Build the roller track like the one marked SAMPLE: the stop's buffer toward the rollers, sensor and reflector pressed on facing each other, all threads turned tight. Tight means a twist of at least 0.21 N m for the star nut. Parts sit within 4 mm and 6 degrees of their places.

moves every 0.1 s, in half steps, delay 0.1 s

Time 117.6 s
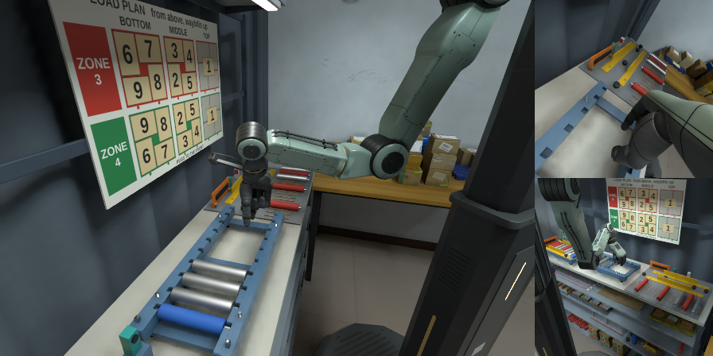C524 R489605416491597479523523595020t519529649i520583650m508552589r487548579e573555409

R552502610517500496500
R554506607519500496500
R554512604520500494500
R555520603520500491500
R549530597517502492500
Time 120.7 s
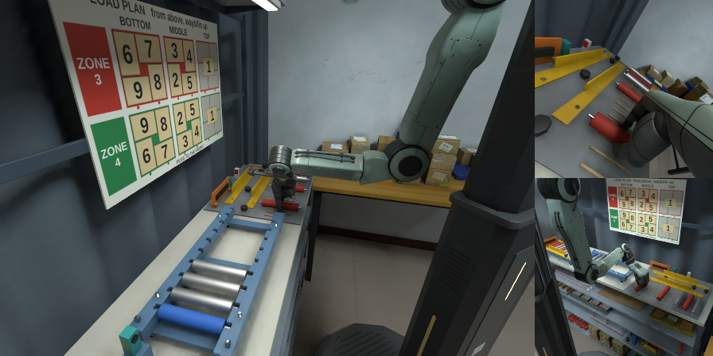C524 R513623464501600504526496597012t520534648i520578650m508552587r487548577e593560417

R490466489497496501500m500500496r500500497
R479448470492492505500m500500496r500500497
R466438447488488507500t502517496m500500496r500501497
R456436428486484507500
R451438418484484506500m500500496r500501497
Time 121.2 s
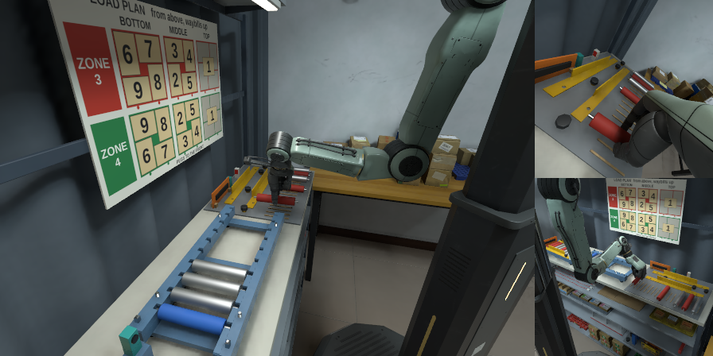C524 R508613458497600499520502598011t519535648i520578650m508553581r487549572e593560417

R448446411484488506500
R447452406484490506500m500501497r500501497
R447462401484492506500
R449472398485494505500
R452484395484498502500r500501499
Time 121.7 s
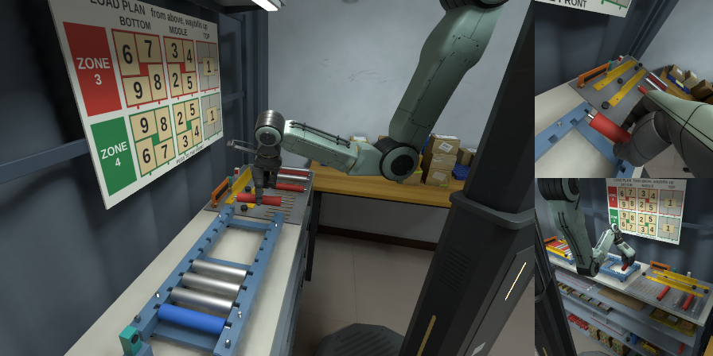C524 R492599430491598483508517598012t519535649i520578650m508554576r487550568e584558414

R453494393486502500500
R454504391487506498500
R457516391487510498500
R462528397488512497500
R469536404489514495500
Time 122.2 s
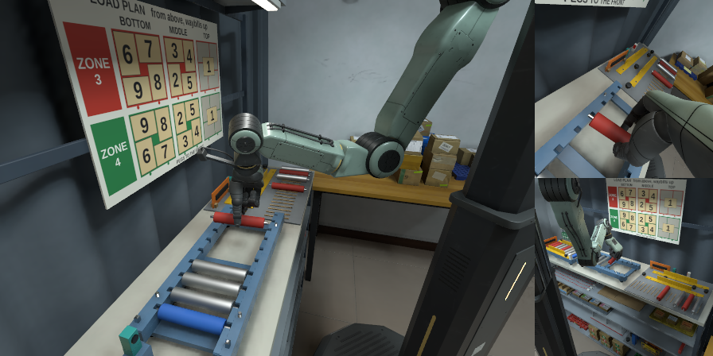C524 R479600400491596473513528595012t519535649i520578650m508554576r487551567e569553406

R476534423489514495500
R484530447491512496500
R492520471
R498508489497502501500
hold
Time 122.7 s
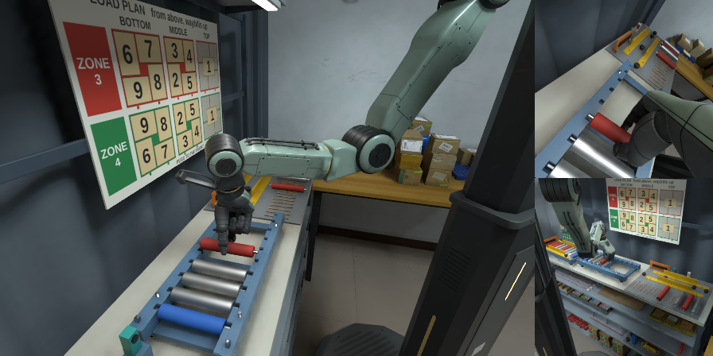C524 R474608384491594467523534591012t519535649i520578650m508554576r487551567e559547399

hold
hold
hold
R500504500500502500500
R500508500500504500500
R500516500
